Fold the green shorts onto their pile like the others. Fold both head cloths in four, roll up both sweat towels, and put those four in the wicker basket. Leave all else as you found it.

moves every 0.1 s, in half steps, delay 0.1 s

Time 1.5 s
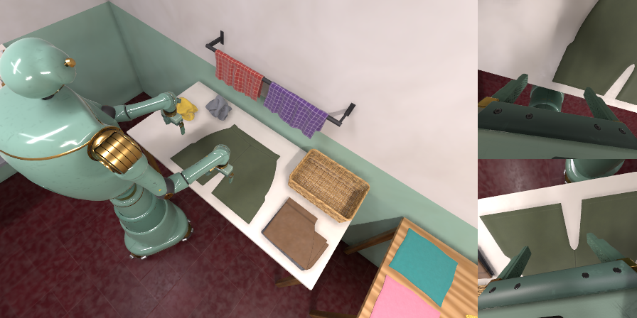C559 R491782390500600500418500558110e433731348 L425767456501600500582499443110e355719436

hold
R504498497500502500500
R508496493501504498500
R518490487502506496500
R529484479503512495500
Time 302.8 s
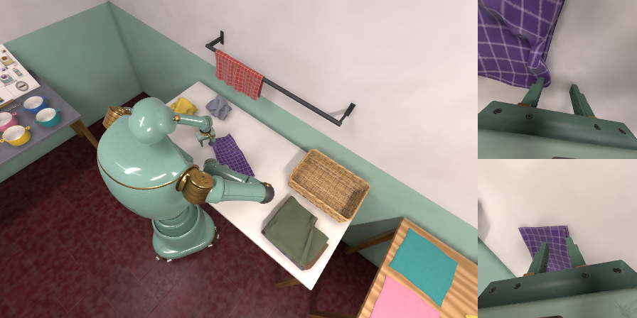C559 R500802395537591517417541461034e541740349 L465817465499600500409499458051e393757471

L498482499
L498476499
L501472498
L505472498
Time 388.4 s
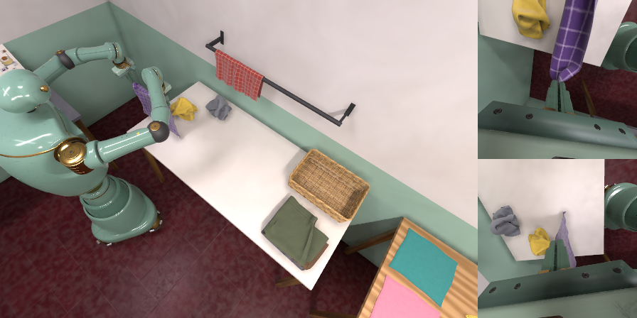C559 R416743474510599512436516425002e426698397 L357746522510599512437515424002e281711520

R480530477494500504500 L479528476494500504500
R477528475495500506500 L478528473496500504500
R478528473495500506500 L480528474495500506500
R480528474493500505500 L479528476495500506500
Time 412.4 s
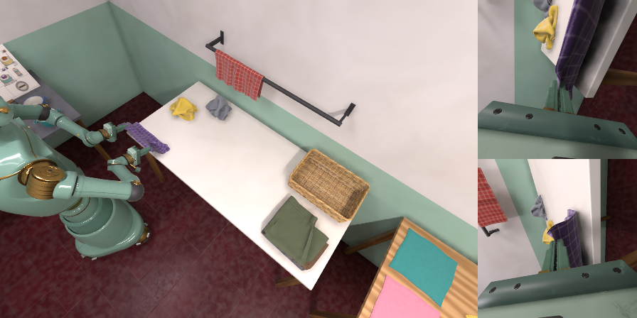C559 R383799443560536572477593473002e395751354 L338801487560535572477594473002e241759474

R515464519487500512500 L513468518488498510500
R515464519487500512500 L515466519486500511500
R517466520487500512500 L515468519486500511500
R517466520486500511500 L516470517487500512500
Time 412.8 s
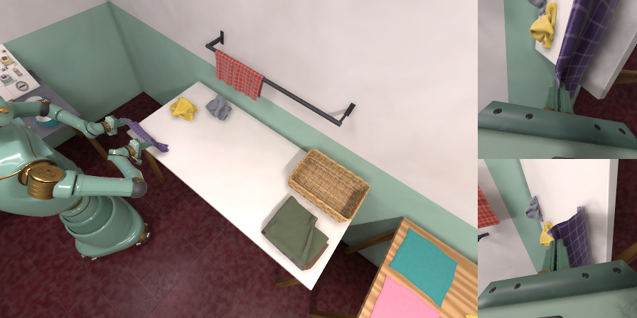C559 R386791448556547568469588464002e399744356 L342794491557547568470588464002e243755478

R515466519488500510500 L516468517487500512500
R515464519489500508500e514464516 L515468519488500510500
R517466520489500508500 L515468519488500510500
R519468521488502510500 L517468520488500510500
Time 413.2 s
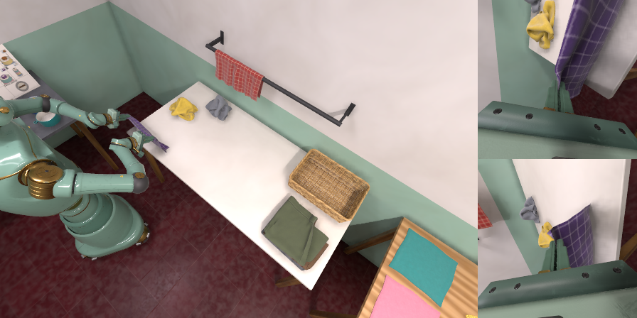C559 R390784452553557563464582456002e402737360 L345787495553557563463582456002e247750481

R520468522488502510500 L518468522489500508500
R520466523488500510500 L520470523489500508500
R520468523491500509500 L520470523488500510500
R520470523491500509500 L520470523488500510500
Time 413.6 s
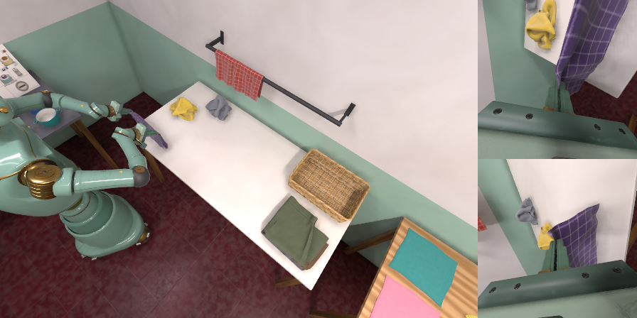C559 R394778457549566558458576450002e403732363 L349781499549565558458576450002e251746484

R520472523489500508500 L520474523488500510500
R520476526489500508500 L520478526489500508500
R522480527492500507500 L522480527492500507500
R522482527495500506500 L523484525496500504500
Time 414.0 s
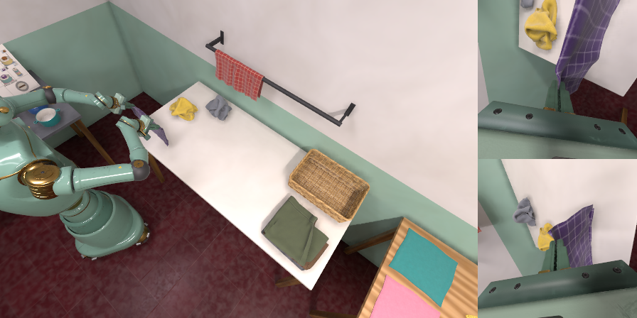C559 R399772462544573552453568444002e404726368 L354776505544573552453568444002e257740486

R520486522 L520486523496500503500
R516490517498500504500 L515490519
R512492513 L509494513499498502500
R507494508 L505496507
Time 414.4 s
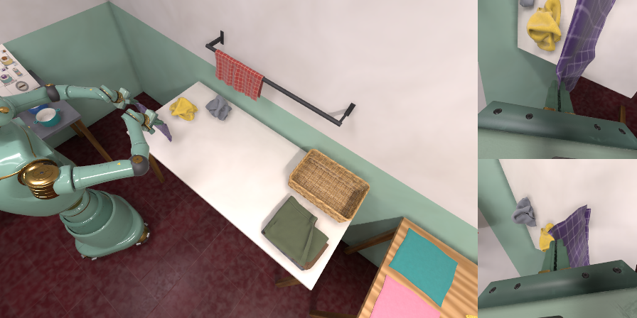C559 R403770468541576550450565442002e403723372 L358773511542576550451565442002e263737486

L503496504e503490504
R500498500498500499500 L500498500
hold
hold
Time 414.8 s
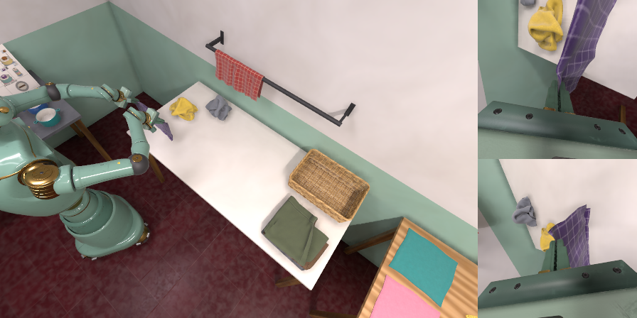C559 R404769469541577549451564441002e403723373 L359773511541576550451565441002e264736486

hold
hold
L498498499
R499500497
